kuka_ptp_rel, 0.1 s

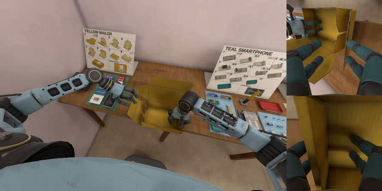R joints 44 38 -71 105 52 -89 -29, 409 -132 16, 1 -4 -100, 0 100 -4, 59, tips 18 -38 131, 19 37 131, -19 39 131, -19 -37 131. L joints 34 66 -49 114 104 -60 -60, 411 147 142, 1 -71 -71, 0 71 -71, 44, tips 18 30 132, 19 -31 131, -19 -30 131, -19 31 131. Torso joints 742. Base. Head 12 55. Camera 128 23 629, 56 11 -82, 21 -98 0

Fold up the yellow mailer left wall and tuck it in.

R: GRIP(66.6)
L: PTP_REL {A1 -1.26, A2 0.98, A3 0.47, A4 -1.36, A5 1.49, A6 -0.06, A7 -2.87}
